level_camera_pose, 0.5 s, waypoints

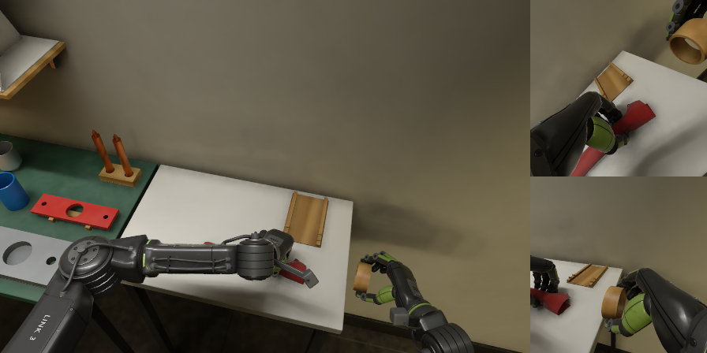R 246 767 367, -53 74 40, 28 -29 91, 56, tips 15 11 124, 21 82 125, 4 82 126, -13 75 121, -27 77 109. L 59 800 412, 0 100 0, -41 0 -91, 15, tips 15 -26 124, 21 -57 125, 4 -56 125, -12 -52 122, -27 -53 110. Base. Camera 1666, 3 76 65, 100 -3 0
R562692342447574540528471591056t500500500i500500500m500500500r500500500l500500500 L515700353500600500459500409015t500500500i500500500m500500500r500500500l500500500 B500500500

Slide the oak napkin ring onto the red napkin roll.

R564700341446567551537465586041t501523497i500486499m501491498 L529700350500600500461500408013t500497500i500500499r500499499
